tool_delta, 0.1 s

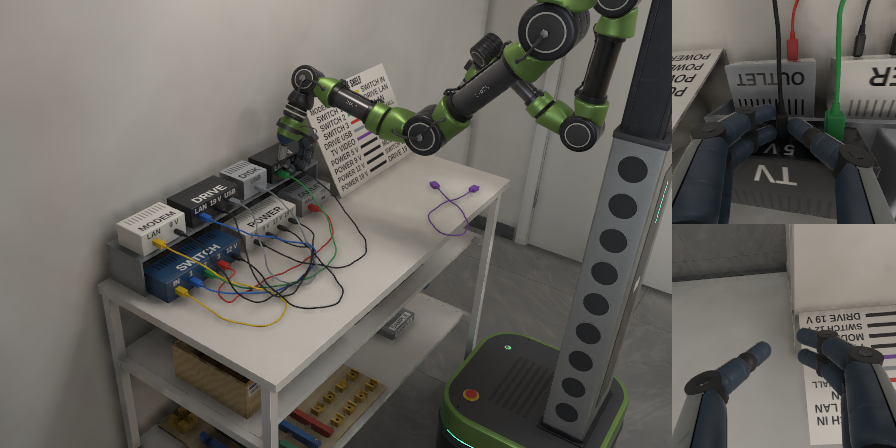R 405 793 2079, -36 90 26, -58 0 -82, 25, tips 0 -21 146, 12 20 146, -12 21 147. L -84 849 1718, 6 99 16, -69 16 -70, 11, tips 0 12 144, 12 -17 147, -12 -14 147. Base. Camera 1764, 2 51 86, 100 -3 0

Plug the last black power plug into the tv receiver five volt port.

R500500500500500500501t500500500i500500500m500500500 L506495487499500502505t500502500i500497500m500497500 B500500500
